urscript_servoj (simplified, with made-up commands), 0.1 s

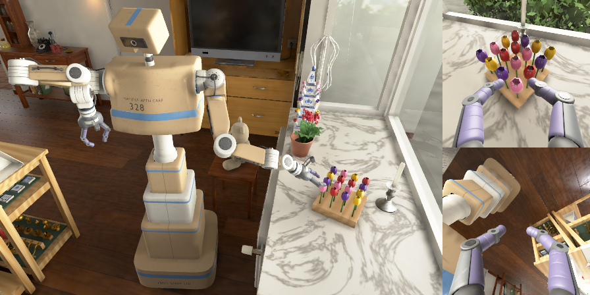R joints 120 30 -91 132 -84 37 -115, 245 -205 434, -15 -5 -99, 62 -78 -5, 36, tips 0 -27 146, 0 26 147. L joints 47 4 97 79 26 -8 45, 194 772 194, -18 81 -56, 98 22 0, 42, tips 0 29 146, 0 -29 147. Torso joints 576. Base. Camera 1269 385 1110, -82 -5 -56, -5 100 -2
right: servoj([2.0917, 0.5186, -1.5860, 2.3064, -1.4595, 0.6424, -2.0081])
right: rq_move(182)
right: set_thumb([0.000, -0.027, 0.146])
right: set_index([0.000, 0.026, 0.147])
left: servoj([0.8287, 0.0727, 1.6853, 1.3841, 0.4548, -0.1470, 0.7907])
left: rq_move(170)
left: set_thumb([0.000, 0.029, 0.146])
left: set_index([0.000, -0.029, 0.147])
set_torso([0.576])
set_base([0.000, 0.000, 0.0000])

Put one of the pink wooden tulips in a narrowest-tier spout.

right: rq_move(183)
left: servoj([0.7947, 0.1049, 1.7101, 1.2899, 0.4209, -0.1048, 0.8370])
left: set_index([0.000, -0.030, 0.147])
set_base([0.000, 0.000, -0.0004])
